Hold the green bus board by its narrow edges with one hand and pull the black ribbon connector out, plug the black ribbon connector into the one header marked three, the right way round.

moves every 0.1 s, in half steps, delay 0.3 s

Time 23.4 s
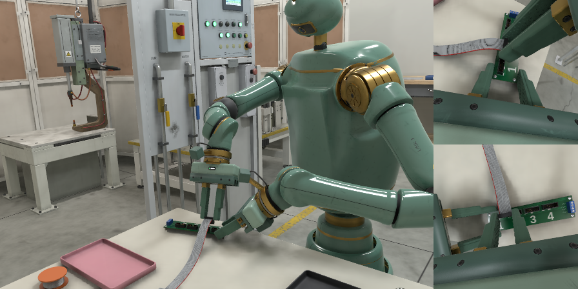C513 R490594460485590460407500536022e503542554 L498600458425559530537500593039e609575423

R485510506
R495508504
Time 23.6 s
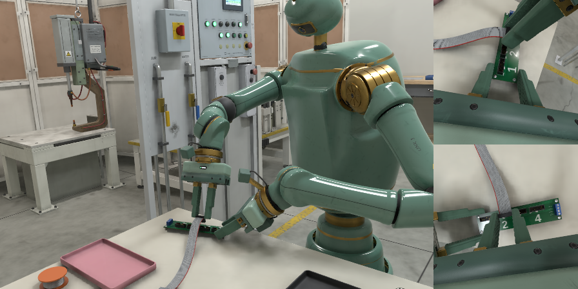C513 R486594461485590460406500535022e503542555 L498600458425559530537500593039e609575423

hold
R500500500
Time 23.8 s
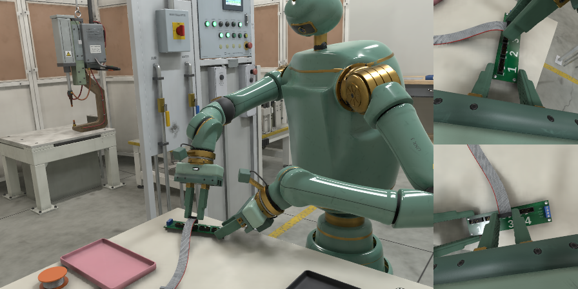C513 R482595463485590460406500535022e502543556 L498600458425559530537500593039e609575423

hold
hold
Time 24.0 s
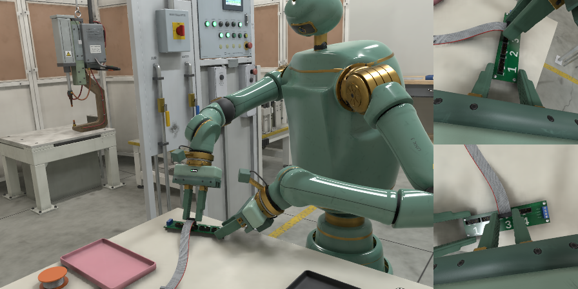C513 R482596463485590460406500535022e502543556 L498600458425559530537500593039e609575423

hold
R503502500
R503504500
R502506501
R500508500
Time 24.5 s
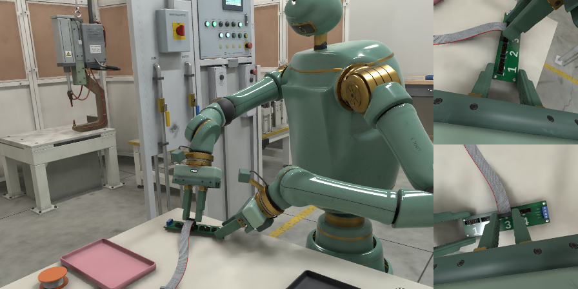C513 R482596463485590460407500536022e503543556 L498600458425559530537500593039e609575423

R500512500
R500516500
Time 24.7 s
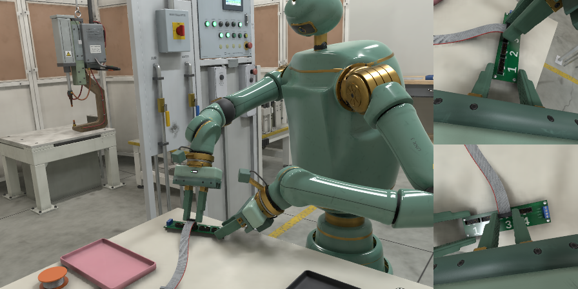C513 R482597463485590460406500535022e503544556 L498600458425559530537500593039e609575423

R500520500
R500522500
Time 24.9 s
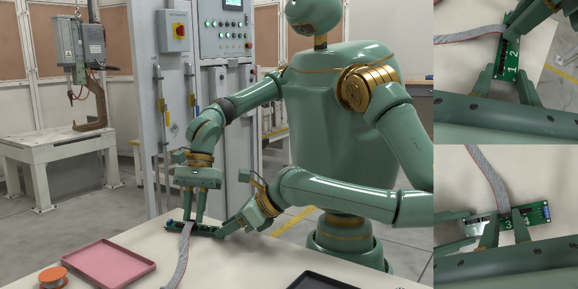C513 R482597463485590460406500535022e503544556 L498600458425559530537500593039e609575423

R500524500
hold
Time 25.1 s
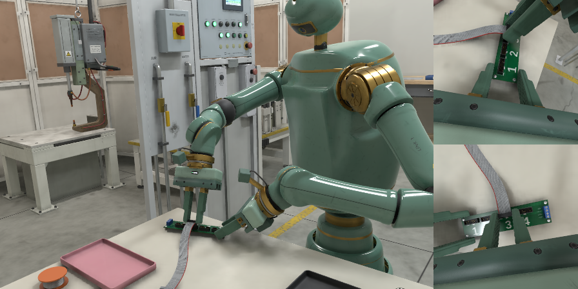C513 R482598463484590460406500535022e503544556 L498600458425559530537501593039e609575423

hold
R500512500
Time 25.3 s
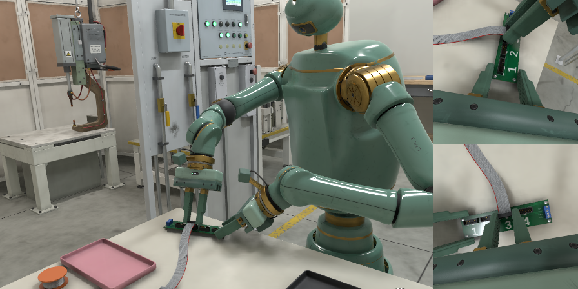C513 R482598463484590459406499535022e503545556 L498600458425559530537501593039e609575424

R500506500
R500500500
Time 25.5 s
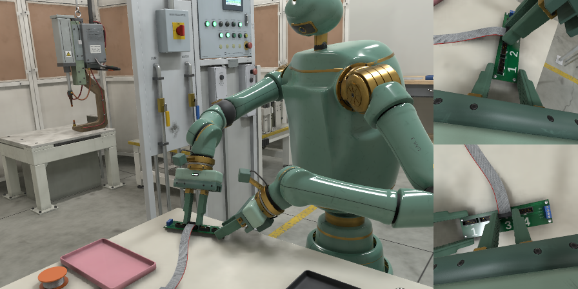C513 R482599463484590459406499535022e503545557 L498600458425559530537501593039e609575424

R500496500
hold
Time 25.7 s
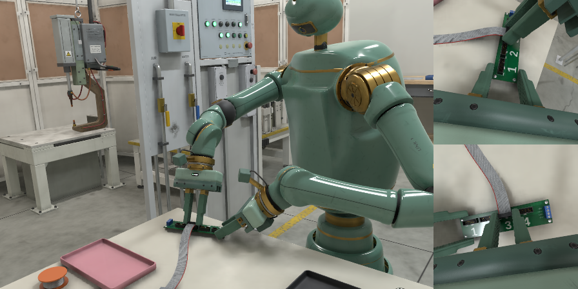C513 R482599463484590459406499535022e503545556 L498600458425559530537501593039e609575423

hold
R500498500500500500511 L502500501
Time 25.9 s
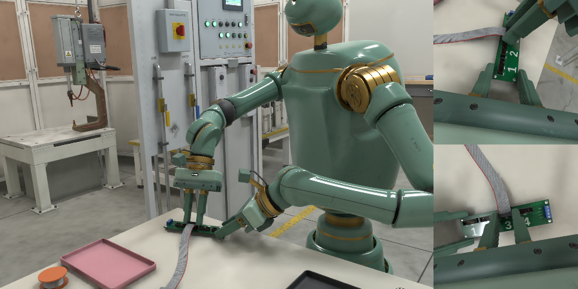C513 R482599463484590460406500535022e503545556 L498600458425559530537500593039e609575423

L502498501500500497511
hold
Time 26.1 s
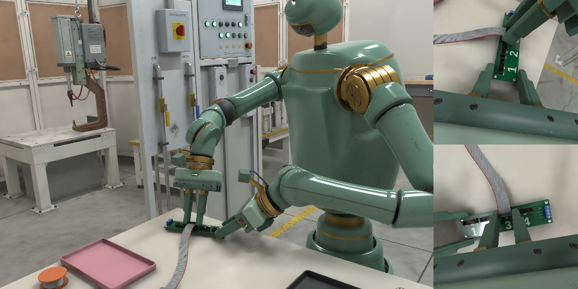C513 R482599463485591460406500535022e503544556 L498600458425559530537500593039e609575423

hold
L500500500500500500500
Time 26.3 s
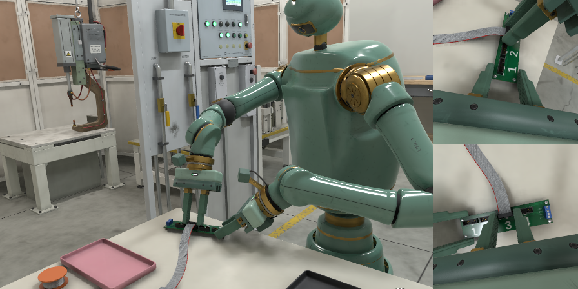C513 R482598463485591461406499535033e503544556 L498600458425559530537500593039e609575423

R502500501 L501498498
R502492501 L507494498
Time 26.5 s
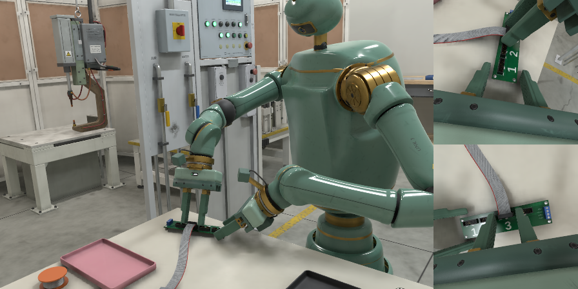C513 R482598463485591461406500535033e503544556 L498600458426560530537500593050e609575423

R500480503500500500505 L515486496500500500504
R499462504 L527476490
R497448508500500500504 L534464485500500500504
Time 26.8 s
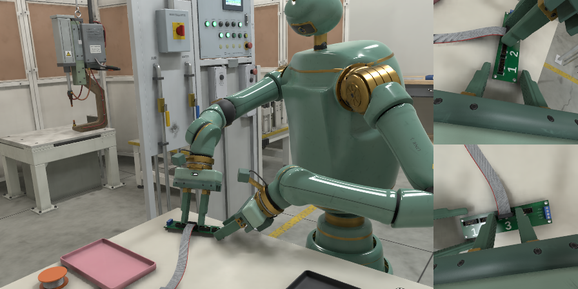C513 R482598463485591460406500535033e503544556 L498599458426560530537500593050e609575423

R496436512 L539454484
R494432515500500500503 L542448484
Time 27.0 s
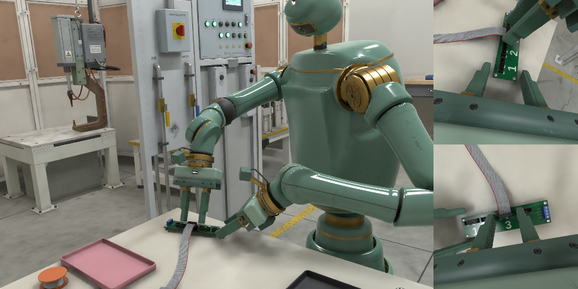C513 R482596463485591460406500535038e502543556 L500598457426560530537500593054e610574422

R491432518 L540448483
R491436518 L536450485
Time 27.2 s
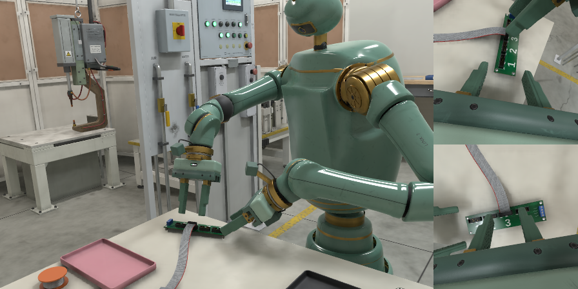C513 R481591464485591460407500536042e501540557 L503594455426560530537500593058e614570421

R494450515 L528460489
R494468511 L519472494500500500503
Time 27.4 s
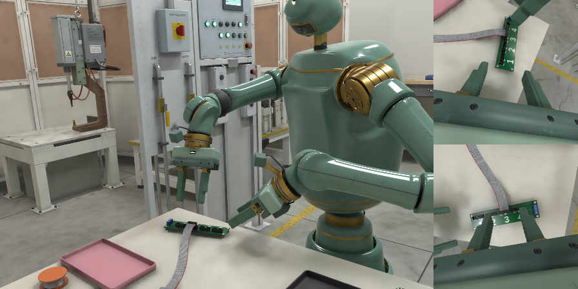C513 R480582466484590460407499536045e498534560 L509587453426560530537500593058e621563418

R498484506 L510486497
hold
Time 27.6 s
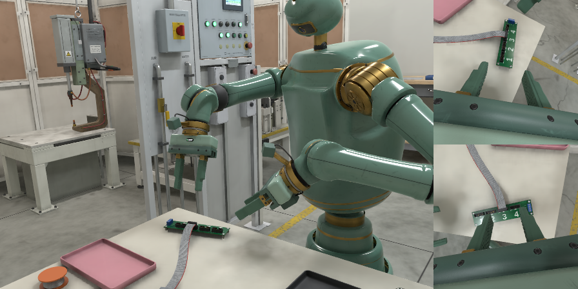C513 R479575468484590460407499536045e497530562 L513582452426560530537500593058e624561418

R500498500
L500498500
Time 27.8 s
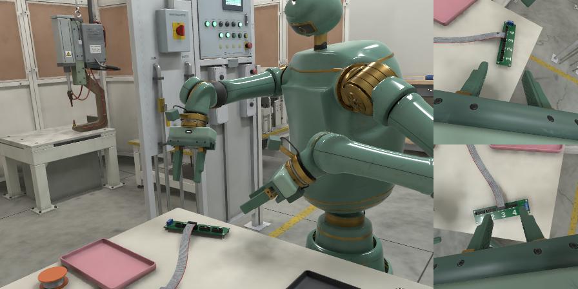C513 R479572469484591460407499536045e496529562 L514580451426560530537500593061e625560418

hold
hold
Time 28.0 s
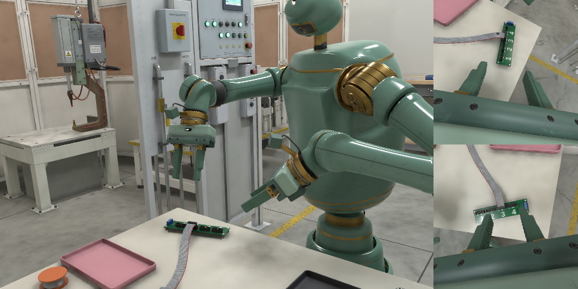C513 R479572469484591460407500536045e496529562 L515580451426560530537500593061e625560418

hold
hold
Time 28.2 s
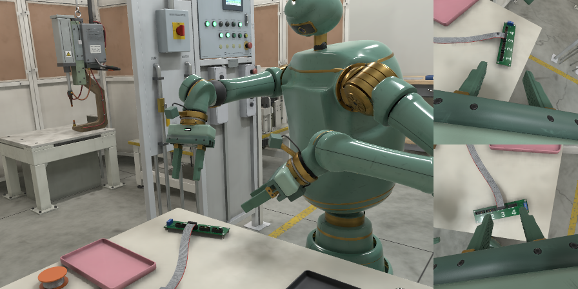C513 R479572469485591461407500536045e496529562 L514580451426560530537500593061e625560418

hold
hold
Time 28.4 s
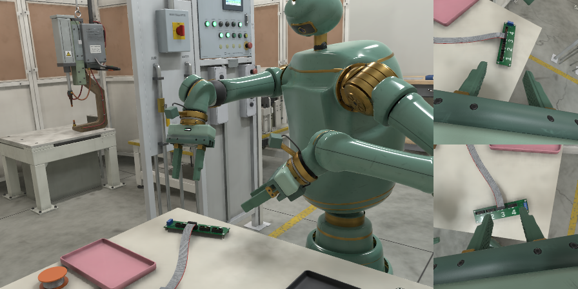C513 R479572469485591461407500536045e496529562 L514580451426560530537500593061e625560418

hold
hold
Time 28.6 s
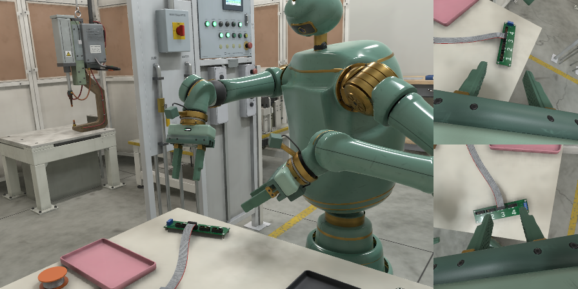C513 R479572469485591461407500536045e496529562 L514580451426560530537500593061e625560418

hold
hold
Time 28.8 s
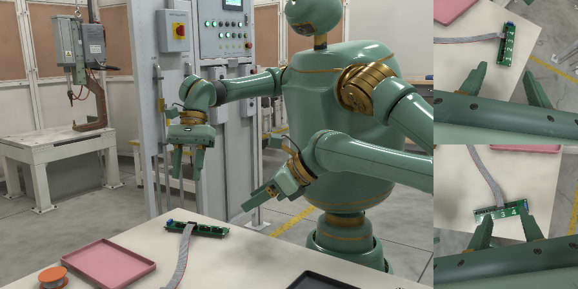C513 R479572469485591461407500536045e496529562 L514580451426560530537500593061e625560418

done
